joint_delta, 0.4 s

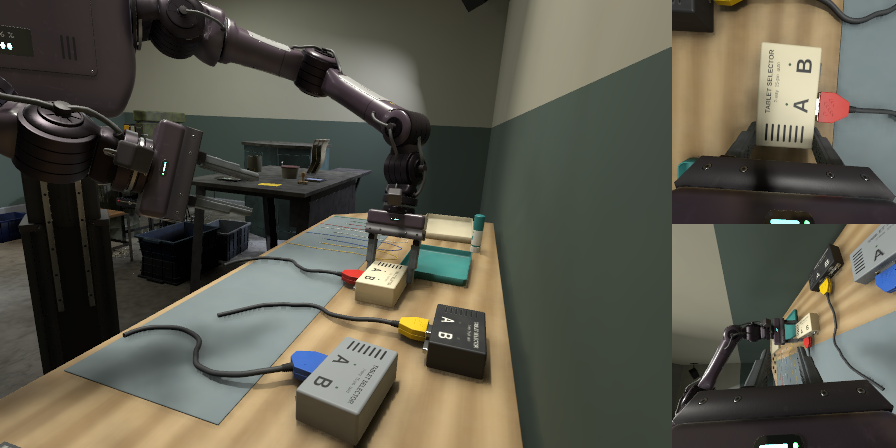R joints 62 19 -88 91 -17 9 -45, 446 230 206, 2 95 -30, 23 -30 -93, 36. L joints 15 80 -37 75 -60 10 -155, 399 537 22, 15 -21 -97, -81 -58 0, 70. Torso joints 824. Camera 938 61 299, -82 52 -25, 53 85 5

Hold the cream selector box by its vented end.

L500505502504497502503490
